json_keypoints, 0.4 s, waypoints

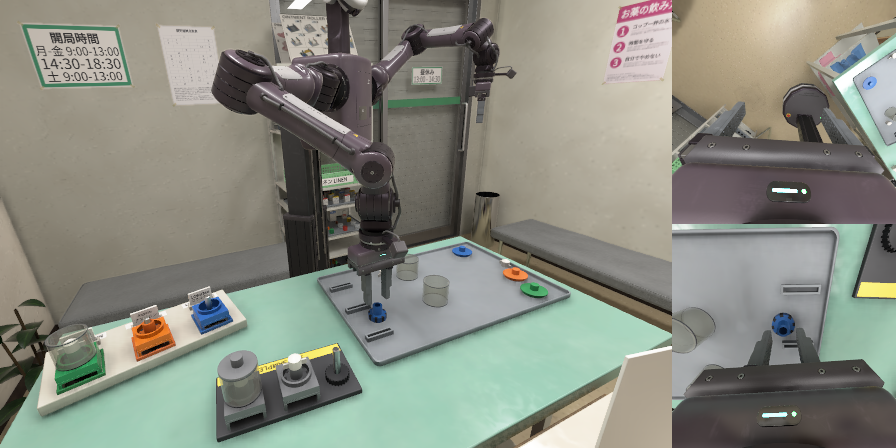R 305 -480 61, 1 0 -100, -66 -75 0, 35. L 483 284 376, 0 0 -100, 0 -100 0, 110. Base. Camera 465 -1060 452, -37 86 -35, 93 38 -5
{"right": {"points": [303.9, -479.7, 181.4, 322.7, -459.3, 61.5, 286.5, -500.1, 61.3]}, "left": {"points": [483.3, 284.1, 496.3, 483.1, 219.3, 376.2, 483.1, 349.3, 376.4]}, "base": [0.0, 0.0, 0.000]}

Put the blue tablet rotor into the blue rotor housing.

{"right": {"points": [303.9, -480.8, 157.9, 322.5, -460.4, 38.0, 286.3, -501.2, 37.8]}, "left": {"points": [483.1, 284.1, 496.3, 483.0, 219.2, 376.3, 483.0, 349.2, 376.4]}, "base": [0.0, 0.1, 0.000]}
